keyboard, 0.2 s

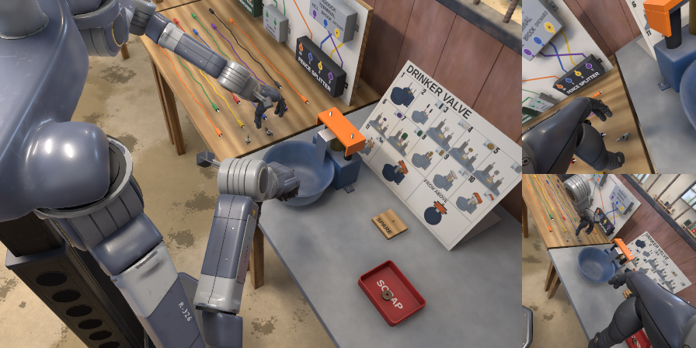R 14 745 531, 0 100 0, 52 0 85, 96, tips 16 -12 123, 24 105 124, 6 106 126, -10 40 66, -21 40 59. L 19 910 957, 0 100 0, -74 0 -67, 66, tips 15 -6 124, 24 -87 125, 6 -87 125, -10 -40 66, -22 -40 59. Base. Camera 978, 0 78 63, 100 1 0

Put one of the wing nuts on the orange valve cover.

L> a1 f4 s1
